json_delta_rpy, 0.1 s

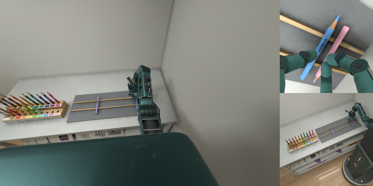R 64 553 68, 14 0 -99, 99 -3 14, 12, tips 0 -26 152, 8 5 153, -7 4 153. Base. Head 85 52. Camera 37 75 717, 5 61 -79, 100 -9 0

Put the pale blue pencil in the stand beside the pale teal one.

{"arm": {"position": {"x": -1.0, "y": 0.7, "z": -1.6}}}
